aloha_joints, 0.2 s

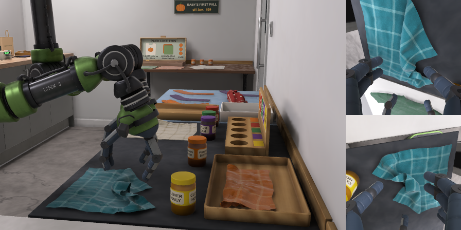R joints -14 -3 113 -5 -84 -162, 438 -124 94, -24 6 -97, -97 5 24, 72, tips 0 -45 146, 12 44 147, -12 44 147. L joints -31 -3 112 -4 -81 -140, 403 -15 95, -23 -26 -94, 97 5 -25, 72, tips 0 45 146, 12 -44 147, -12 -44 147. Torso joints 682. Base. Camera 675 -931 399, -16 96 -21, 99 16 0
[-0.534, -0.052, 1.951, -0.078, -1.410, -2.446, 0.57, 0.000, 0.045, 0.146, 0.012, -0.044, 0.147, -0.012, -0.044, 0.147, -0.248, -0.054, 1.972, -0.093, -1.472, -2.831, 0.57, 0.000, -0.045, 0.146, 0.012, 0.044, 0.147, -0.012, 0.044, 0.147, 0.682, 0.000, 0.000, 0.000]

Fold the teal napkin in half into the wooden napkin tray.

[-0.534, -0.064, 1.892, -0.079, -1.339, -2.441, 0.57, 0.000, 0.045, 0.146, 0.012, -0.044, 0.147, -0.012, -0.044, 0.147, -0.252, -0.067, 1.913, -0.096, -1.402, -2.820, 0.57, 0.000, -0.045, 0.146, 0.012, 0.044, 0.147, -0.012, 0.044, 0.147, 0.682, 0.000, 0.000, 0.000]
